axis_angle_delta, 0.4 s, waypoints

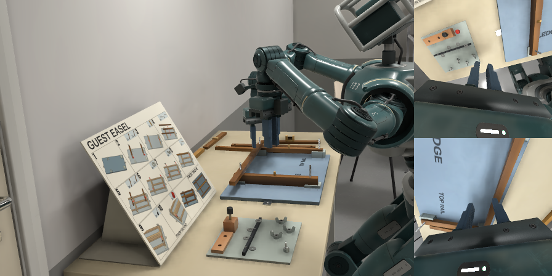R 417 -24 876, 0 0 -100, 90 44 0, 41. L 320 337 984, 0 0 -100, -51 -86 0, 16. Base. Camera 111 1533 1323, 29 -92 -26, -96 -29 -6

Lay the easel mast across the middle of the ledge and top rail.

right position: -3.9 -11.4 -0.2; rotation: -0.01 0.02 1.00 28.6
left position: 0.0 0.0 -0.9; rotation: 0.67 -0.73 -0.15 0.4
base: 0.0 0.0 0.0
